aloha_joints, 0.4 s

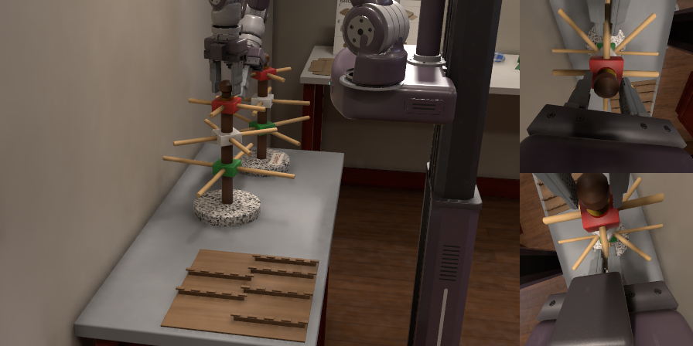R joints 8 25 31 110 71 37 -156, 398 -105 299, 8 57 -82, 99 -14 0, 11. L joints -31 24 28 89 0 39 103, 410 -24 333, -1 0 -100, -95 31 1, 46. Torso joints 872. Base. Camera 70 1538 763, 15 -91 -38, -99 -17 1
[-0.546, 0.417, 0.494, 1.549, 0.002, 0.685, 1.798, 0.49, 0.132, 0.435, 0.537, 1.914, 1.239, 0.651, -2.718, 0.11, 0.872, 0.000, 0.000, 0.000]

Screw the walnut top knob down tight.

[-0.549, 0.412, 0.499, 1.555, 0.001, 0.676, 2.741, 0.49, 0.129, 0.436, 0.535, 1.914, 1.234, 0.646, -2.713, 0.00, 0.871, 0.000, 0.000, 0.000]
